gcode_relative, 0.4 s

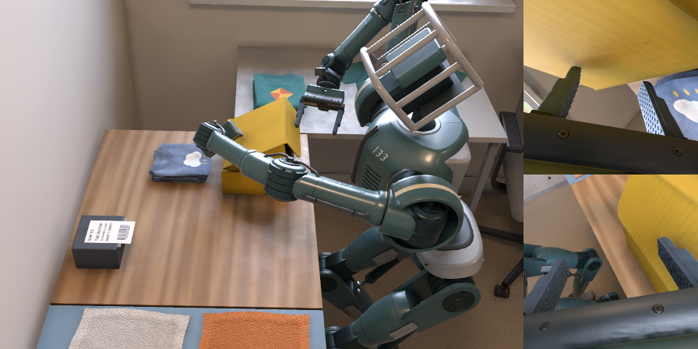R 232 -260 158, 27 85 -45, 95 -31 -1, 100. L 482 -250 108, -24 -73 -64, 79 23 -57, 65. Base. Camera 432 1168 1220, -3 -75 -66, -100 1 3

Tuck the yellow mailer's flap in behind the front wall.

T1 G91 G1 X17.3 Y-0.9 Z-17.4 A-0.2 B0.1 C0.0 S99.8
